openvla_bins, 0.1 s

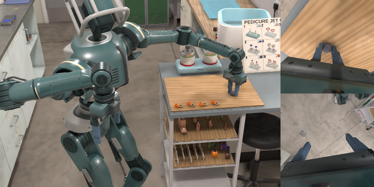R -108 119 1230, 4 85 53, 46 -48 74, 110. L 475 -6 1893, 4 85 53, -65 -38 66, 28. Base. Camera 1040, -4 -85 -53

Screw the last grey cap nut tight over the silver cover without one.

128 128 128 128 128 128 255 128 122 124 128 128 128 43 128 128 128
